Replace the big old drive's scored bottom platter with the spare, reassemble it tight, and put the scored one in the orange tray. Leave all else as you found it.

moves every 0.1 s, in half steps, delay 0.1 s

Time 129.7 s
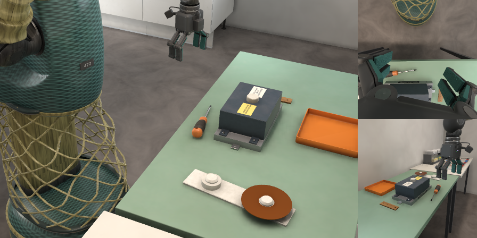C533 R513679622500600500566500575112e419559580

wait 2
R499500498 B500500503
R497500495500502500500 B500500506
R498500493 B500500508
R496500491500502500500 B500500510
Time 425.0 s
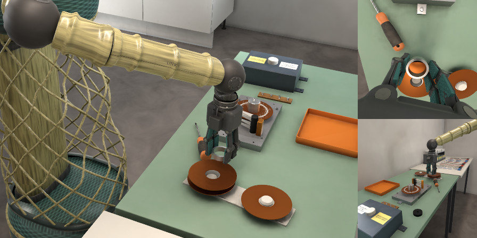C533 R533705519500600500579500438046e425601492

R479508460500506502500
R492500482
hold
R500498500
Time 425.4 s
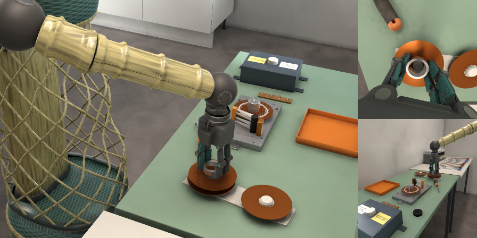C533 R528707509499600500576500435046e420601491

hold
R500500502
hold
hold
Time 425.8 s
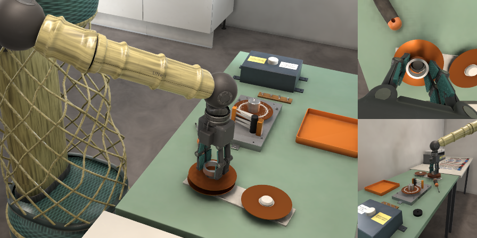C533 R528707508499600500576500435046e420601491

R499498504
hold
hold
hold
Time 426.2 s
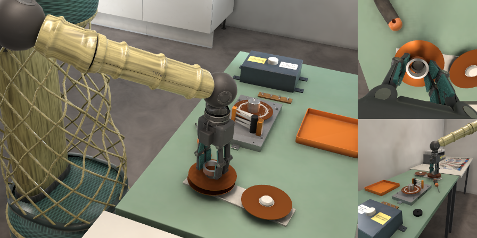C533 R528707509499600500576500435046e420601491

R500500498500500498500
R501500494
R501502494
R501502496
R500506498
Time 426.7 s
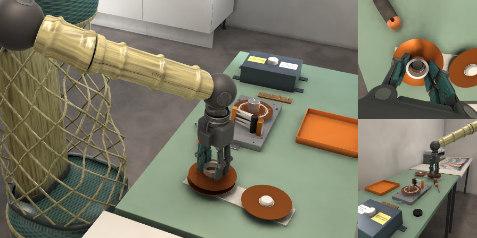C533 R528707508500600500576500435046e419601491

R500506500
R500508500
R500508502
R500506502
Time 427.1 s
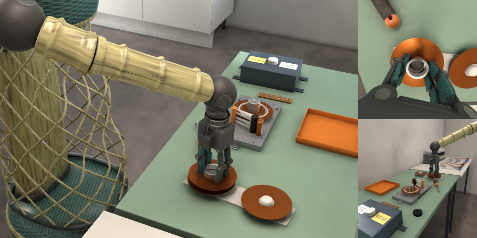C533 R528709507500600500576500435046e420601491

R500498502
hold
hold
hold
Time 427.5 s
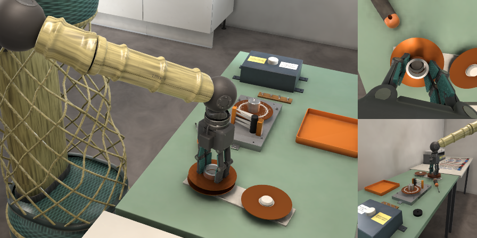C533 R528709507500600500576500435046e420601491

hold
hold
R500500502500500500517
hold
hold
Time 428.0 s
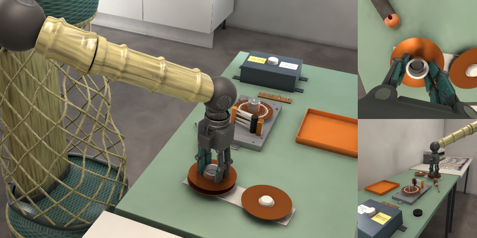C533 R528709507500600500576500435051e420601491

hold
R501490502
R501470502500500498500
R499460510505494489490
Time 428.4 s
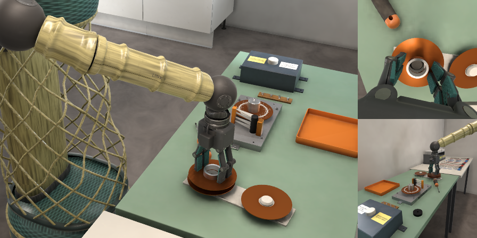C533 R528707507500600500576500435064e420601491

R496466526515480473500
R494478542522472460486
R494486548526472453500e407524483
R498490555527474449494e410532488
